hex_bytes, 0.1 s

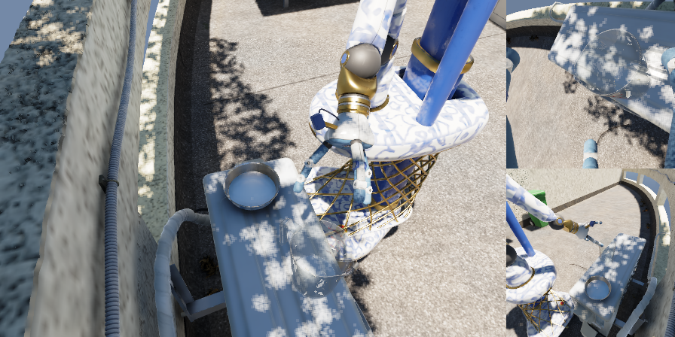R 144 508 360, -19 58 -79, -14 78 61, 142, tips 0 -82 147, 71 41 147, -71 41 147. Camera 728, -3 77 64, 100 4 0

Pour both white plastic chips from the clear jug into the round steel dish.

80181483A7B583D896000800800800800800800800800800
